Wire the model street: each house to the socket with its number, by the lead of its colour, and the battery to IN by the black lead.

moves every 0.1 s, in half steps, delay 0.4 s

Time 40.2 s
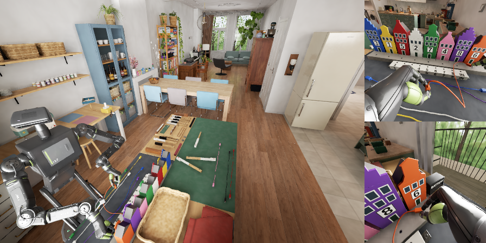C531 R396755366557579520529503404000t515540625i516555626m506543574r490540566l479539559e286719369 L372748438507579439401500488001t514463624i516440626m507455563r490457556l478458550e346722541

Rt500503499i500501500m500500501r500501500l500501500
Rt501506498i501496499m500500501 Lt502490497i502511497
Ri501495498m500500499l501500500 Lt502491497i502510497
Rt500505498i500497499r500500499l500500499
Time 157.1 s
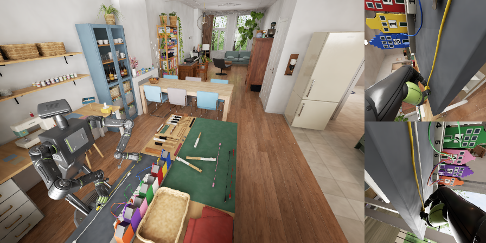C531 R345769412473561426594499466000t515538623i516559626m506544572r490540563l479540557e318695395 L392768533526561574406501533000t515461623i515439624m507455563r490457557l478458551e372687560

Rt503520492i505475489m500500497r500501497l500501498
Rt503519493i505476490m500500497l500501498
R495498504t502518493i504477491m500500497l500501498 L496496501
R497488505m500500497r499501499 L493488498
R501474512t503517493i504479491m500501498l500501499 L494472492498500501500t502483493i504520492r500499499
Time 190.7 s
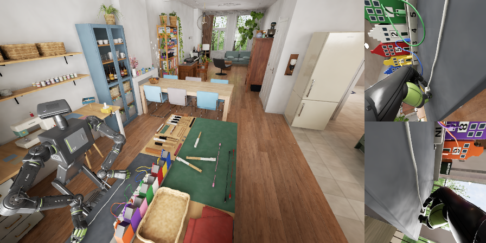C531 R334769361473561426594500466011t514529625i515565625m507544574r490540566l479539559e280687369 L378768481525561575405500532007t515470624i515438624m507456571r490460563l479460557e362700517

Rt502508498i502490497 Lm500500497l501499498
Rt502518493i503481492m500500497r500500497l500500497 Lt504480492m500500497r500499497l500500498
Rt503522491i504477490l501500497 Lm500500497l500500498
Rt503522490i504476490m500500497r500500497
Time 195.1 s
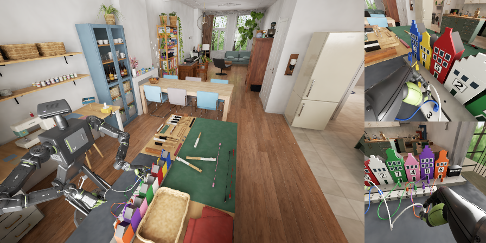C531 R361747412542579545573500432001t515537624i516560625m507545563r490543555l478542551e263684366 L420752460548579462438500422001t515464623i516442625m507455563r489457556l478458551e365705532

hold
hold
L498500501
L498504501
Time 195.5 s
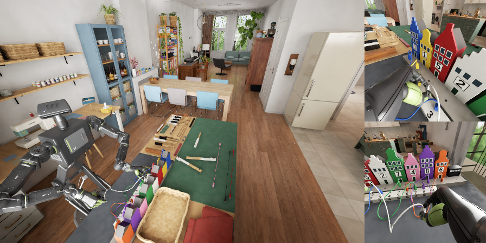C531 R361747412542579545573500432001t515537624i516560625m507545563r490543555l478542551e263684366 L420753460548579462438500422001t515465624i517441625m507455563r489457556l478458551e365706532

L497508502498500501500
L497506502
L497502502
hold
hold
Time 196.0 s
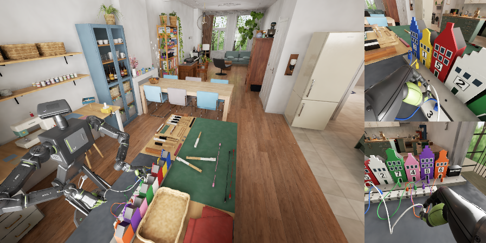C531 R361747412542579545573500432001t515537624i516560625m507545563r490543555l478542551e263684366 L420754460548579462438500422001t515465624i517441625m507455563r489457556l478458551e365707532

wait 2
Lt501489497i501511497
L498500504
L498502504
L500506503t502488496i502512495
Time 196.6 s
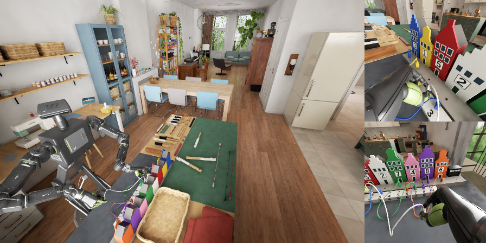C531 R361747412542579545573500432001t515537624i516560625m507545563r490543555l478542551e263684366 L420755460548579462438499422001t515465624i517441625m507455563r489457556l478458551e364707532

L500506503
L498506504
L497510502
L497514502t501486496i502513496
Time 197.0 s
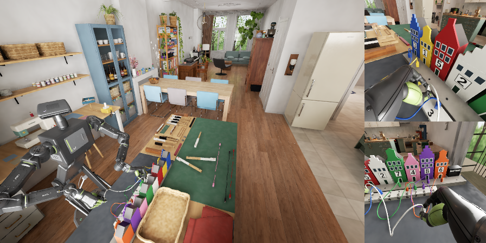C531 R361747412542579545573500432001t515537624i516560625m507545563r490543555l478542551e263684366 L420756460548579462438499422001t515464624i516441625m507455563r489457556l478458551e364708532

L497516502t501483494i502516494e498502494
L497518502t501481493i502519493e498502494
R500498503 L497516502t501478491i503522491
Rt500511496 Lt502476490i505524490
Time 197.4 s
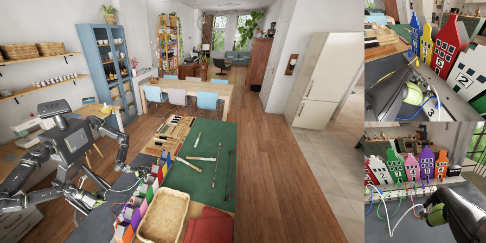C531 R361747412542579545573500432001t515537624i516560625m507545563r490543555l478542551e263684366 L419757460548579462438500422001t516464624i517442625m507455563r489457556l478458551e364708532

Lt502473488i504527487
L498508501
L497502502
L498496501
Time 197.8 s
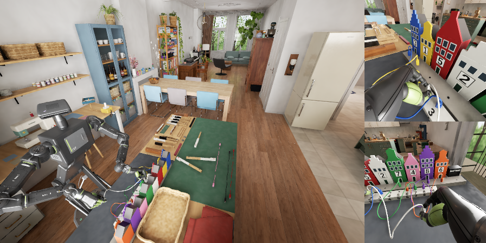C531 R361747412542579545573500432001t515537624i516560625m507545563r490543555l478542551e263684366 L419759461548579461438500422000t517464624i519442625m507455563r489457556l478458551e364709532

L498496501
hold
Lt503476490i504524489
Lt501484494i502516494m500500499
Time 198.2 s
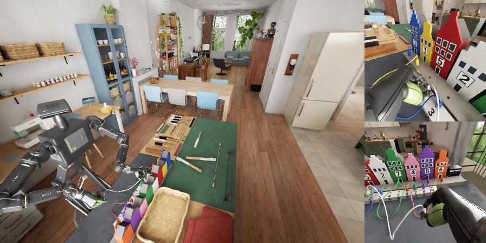C531 R361747412542579545573500432001t514537624i516560625m507545563r490543555l478542551e263684366 L419759460548579462438500422000t516464624i517442625m507455563r489457556l478458551e364708532

Lt501488496i502512496
Lt501492497i501508497m500500502r500501502l500501501
Rt503512496 Lt500500499i500501499m499501504r501502506l501502505
Lt500506501i499495500m499501508
Lt500507501i499495500l501501506
Lt500506501i499495500m500500504r500502503
Lt500502500i500498500m500500502r500501503l500501502
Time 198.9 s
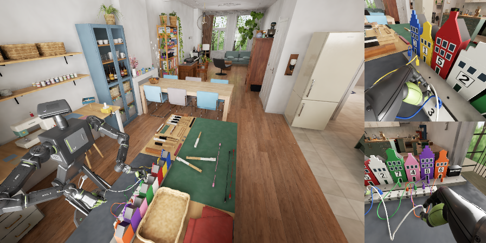C531 R361747412542579545573500432001t514537624i516560625m507545563r490543555l478542551e263684366 L419758460548579462438500422001t515464624i516441625m507455563r490458556l478459551e364708532

Li500500501m500500502l500500502
Li500501500m500500502r500500502l500500501
L500496503m500500502r500500502
L497492505m500500502r500499501
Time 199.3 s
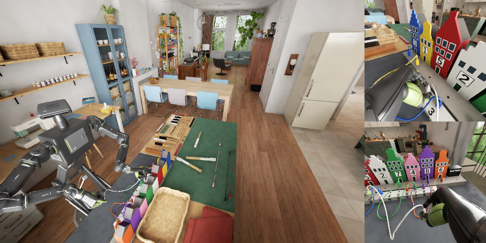C531 R361747412542579545573500432001t515537624i516560625m507545563r490543555l478542551e263684366 L419759460548579462438499422009t515470625i515436625m506456570r491460562l479461558e364708532

L492484509m500500502
R500496503 L486476514
R500490503 L475462523
R500486503 L466450532e514486537
R506480511500506500500 L462446545500506500500e518480555
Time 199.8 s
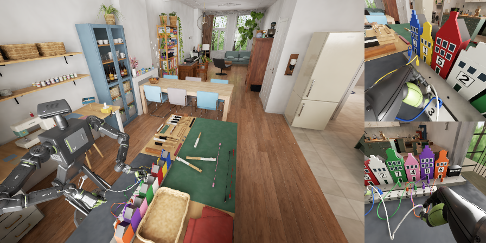C531 R361747412542579545573500432001t515537624i516560625m507545563r490543555l478542551e263684366 L419758460548579462438499422009t515470624i515436625m506457573r491460566l479461559e364708532

R517476522500510500500 L463450557500512500500
R538478539500518500500e567512508 L473460572500520500500
R555482551500526500500e602522519 L486472585500530500500
R572486565499536498500t502513496i501488497e631538537 L499486595500540500500
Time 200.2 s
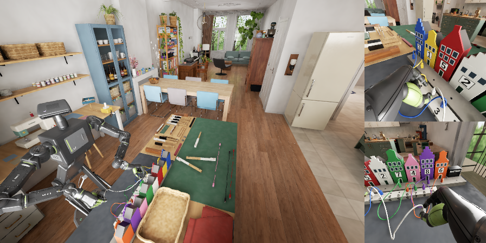C531 R361746412542579545573500432001t515537624i516560625m507545563r490543555l478542551e263684366 L414750464548579461438499422009t515470624i515436625m506457574r491460566l479461559e366707538

R580490575500540500500t502512496i501490497e647546560 L504496599500544500500
R582492581500542500500t502513496i502488496e651540582 L505498600499546498500
R582492578500542500500t502511496i502488496e644530598 L505496600499548498500
R584490574499542498500t502512496i502487496 L506496595499546498500
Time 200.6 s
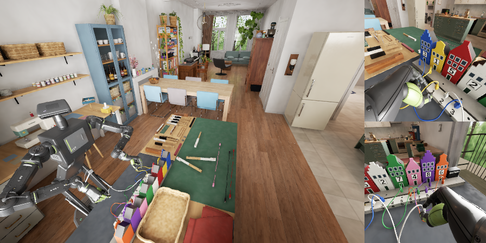C531 R369742419547579539563501423001t515537624i516560625m507545563r490543555l478542551e276686368 L408742478542579455427499432009t515470624i515436625m506457574r491460566l479461559e368702559

R585492568500538500500t502511496i502489496 L505498587500542500500
R589492555500530500500t502514495i502486495 L505498570500534500500
R593496534500522500500t503517494i503484494e567498598 L504496550499526498500
R590502510500514500500t503519493i503481493e549490578 L501496527499516498500
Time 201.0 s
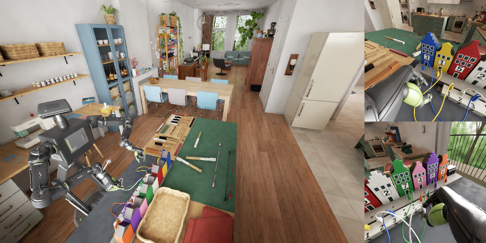C531 R387741434557579523537501407000t515537624i516560625m507545563r490543555l478542551e307695385 L409742499524579443408500460009t515470624i515436625m506457574r491460566l479461559e359693591

R583508495t503522491i504479491e534492562 L500496510
R565522489t504524490i505476490e523500548 L498496501500502500500
R545534490500500497500t504525489i505475489
R522542493
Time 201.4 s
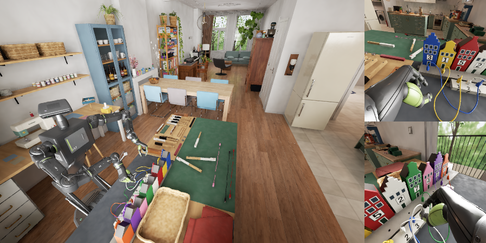C531 R407740446560579509514500401000t515537624i516560625m507545563r490543555l478542551e326697408 L410742515509579439401500485009t515470624i515436625m506457574r491460566l479461559e347685607

R508540497
R499532496t503521491i504478491
R496520498t502514495i502486495
R498508497t502510496i502489496
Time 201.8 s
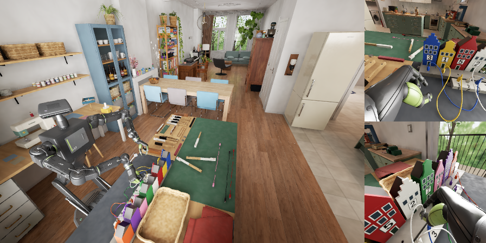C531 R422745445561579507511500401000t515538624i515560625m507545563r490543555l478542551e331697419 L410742517507579439401500488009t515470624i515436625m506457574r491460566l479461559e346684608

R497502500
hold
R497498500i502489497
hold
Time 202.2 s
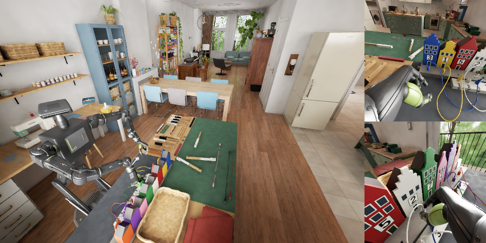C531 R423752445561579507511500401000t515538624i516560625m507545563r490543555l478542551e331701422 L410742517507579439401500488009t515470624i515436625m506457574r491460566l479461559e346684609

hold
hold
hold
hold
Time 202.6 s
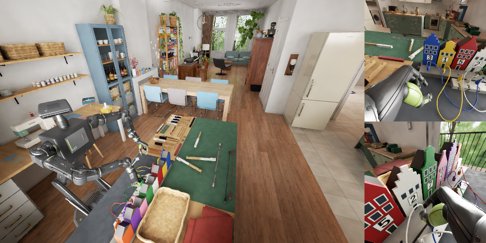C531 R423753445561579507511500401001t515537623i516560625m507545563r490543555l478542551e331701422 L410742517507579439401500488009t515470624i515436625m506457574r491460566l479461559e346684609

R496498495 L496498495
hold
hold
hold
R497500500497500500500
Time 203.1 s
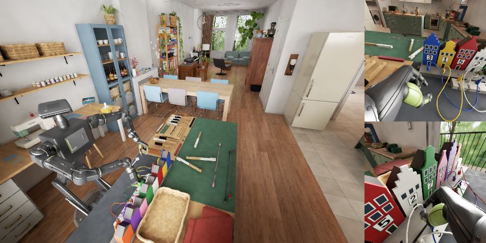C531 R423753445561579507511500401000t515537623i516560626m507545563r490543555l478542551e331701422 L410742517507579439401500488009t515470624i515436625m506457574r491460566l479461559e346684608

R497502500
R497504500496500501500
R497504500
R497502500497500500500
hold
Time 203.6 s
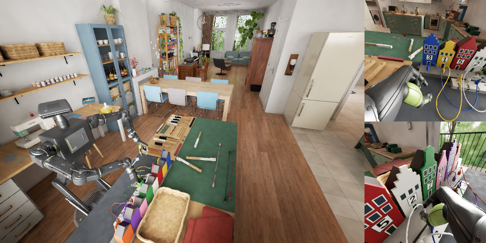C531 R423753444561579506511499401000t515537623i516560626m507545563r490543555l478542551e331701422 L410742516507579439401500488009t515470624i515436625m506457574r491460566l479461559e346685608

hold
hold
hold
hold
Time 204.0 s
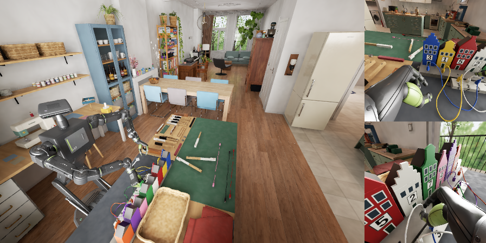C531 R423755444561579505512497401000t515537623i516560626m507545563r490543555l478542551e331702423 L410742517507579439401500488009t515470624i515436625m506457574r491460566l479461559e346685608

R500498500499500498500t502512497i501488496
R501498502496500498500
R498502501
R497504500
R497506500
R496508501
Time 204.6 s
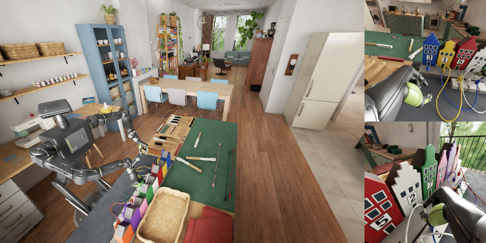C531 R423755444561579504511496401000t515537624i516560626m507545563r490543555l478542551e331702424 L410742517507579439401500488009t515470624i515436625m506457574r491460566l479461559e346684608

R496510501
R496512498t502515494i502485494
R496510498t502518493i503482493
Rt502521491i504478491
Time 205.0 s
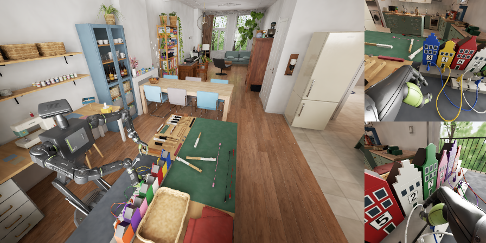C531 R424756445562579503511495401000t515537624i516560626m507545563r490543555l478542551e331703425 L410742517507579439401500488009t515470624i515436625m506457574r491460566l479461559e346684608

Rt502523490i505475490
Rt502526489i505473488
Rt502527488i505472487
hold
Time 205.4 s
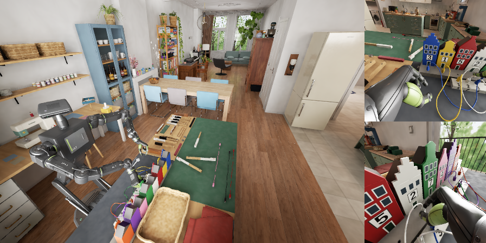C531 R424757445562578503512495401000t516538624i516560625m507545563r490543555l478542551e331703425 L410742517507579439401500488009t515470624i515436625m506457574r491460566l479461559e346685608

hold
hold
R496510498
R494514499
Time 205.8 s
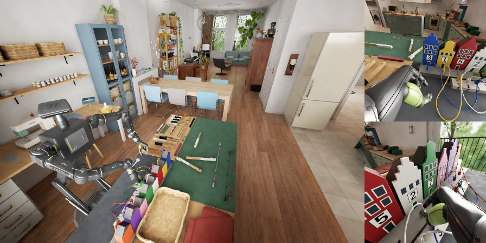C531 R424757445562578503512495401000t516538624i516560625m507545563r490543555l478542551e331703425 L410742517507579439401500488009t515470624i515436625m506457574r491460566l479461559e346685608

R492518499
R493520498
R496520498
R497512500t502525488
